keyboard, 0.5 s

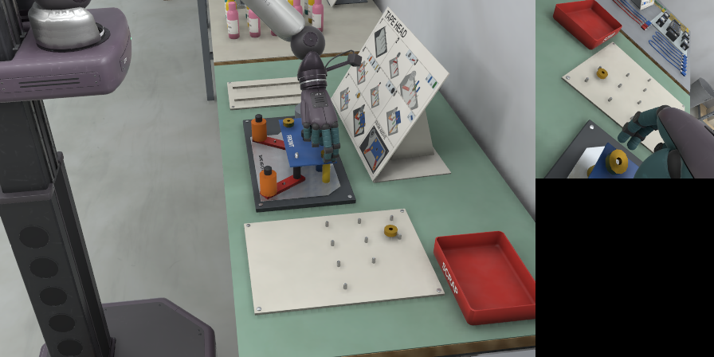R 104 750 1179, 0 100 0, 18 0 -98, 57, tips 17 9 125, 24 81 125, 7 81 125, -10 40 65, -22 39 57. Base. Camera 845, -2 57 82, 100 3 0

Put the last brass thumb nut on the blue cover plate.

> d17 r19 s26 q15 x2 thumb 3 9 2 index 0 -1 1 little 0 0 2
